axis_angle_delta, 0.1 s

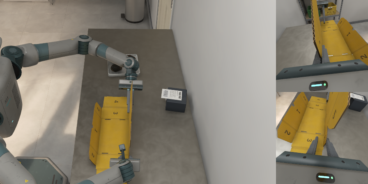R 662 -178 54, 2 71 -70, 100 -2 1, 34. L 680 106 79, -2 -84 -55, -100 0 3, 3. Base. Camera 658 -1040 1316, 4 72 -69, 100 -1 4

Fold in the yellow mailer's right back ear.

right position: -2.5 0.8 0.0; rotation: -0.77 -0.50 -0.40 13.1
left position: -0.1 0.0 -0.2; rotation: 0.41 -0.90 0.17 0.2; gripper: 0.0
base: 0.0 0.0 0.0
